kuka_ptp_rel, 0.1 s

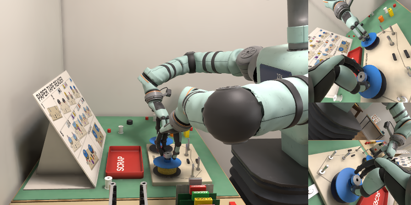R joints 63 73 -60 113 135 -73 -43, 411 -184 75, 0 1 -100, -28 96 1, 26, tips 9 19 104, 23 58 105, 4 59 104. L joints 87 46 -82 124 68 -65 72, 407 -14 75, -1 1 -100, -59 81 1, 27, tips 14 -20 104, 19 -59 105, 3 -60 105. Torso joints 205. Base. Camera 530 802 438, -9 -97 -25, -100 8 3

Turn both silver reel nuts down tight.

R: PTP_REL {A1 2.43, A2 -3.43, A3 -1.42, A4 -3.50, A5 4.73, A6 -9.71, A7 -5.54}
R: GRIP(23.6)
R: SET_thumb({thumb_x 0.9, thumb_y 4.7, thumb_z 0.5})
R: SET_index({index_x -2.3, index_y -4.5, index_z 0.2})
R: SET_middle({middle_x 0.0, middle_y -3.2, middle_z 0.1})
L: PTP_REL {A1 1.52, A2 -3.38, A3 -0.87, A4 0.17, A5 3.26, A6 -11.73, A7 17.29}
L: GRIP(23.9)
L: SET_thumb({thumb_x 0.2, thumb_y -3.9, thumb_z 0.9})
L: SET_index({index_x -0.5, index_y 3.2, index_z 1.1})
L: SET_middle({middle_x 0.0, middle_y 4.9, middle_z 0.0})
